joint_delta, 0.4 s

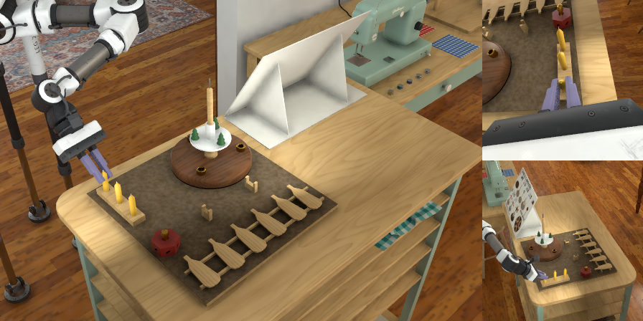R joints -42 94 96 125 138 77 -89, 775 -142 73, 74 -4 -68, -4 -100 1, 12. Torso joints 649. Base. Camera 1611 -748 947, -45 62 -64, 80 60 2

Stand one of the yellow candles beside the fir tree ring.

R485520463492458503524488
